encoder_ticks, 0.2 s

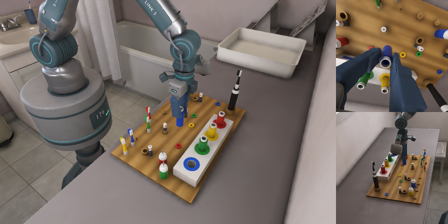R joints 5 30 107 2 43 11, 554 -35 130, 0 2 -100, 30 95 2, 25. Torso joints 189. Camera 666 -603 616, -21 73 -65, 96 28 0
2099,2391,3262,2070,2540,2179,25,189

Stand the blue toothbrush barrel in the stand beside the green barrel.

2155,2424,3189,2069,2578,2125,0,189
